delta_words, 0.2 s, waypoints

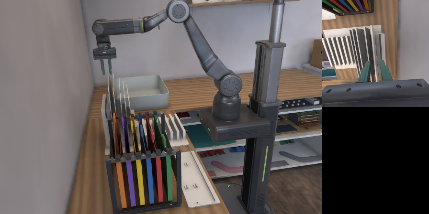R -292 353 1301, -1 100 0, -99 -1 -17, 22. Base. Camera 766, -2 40 92, 100 5 0

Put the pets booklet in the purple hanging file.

R left 2 down 16 away 31 tipaway 0 B500500500
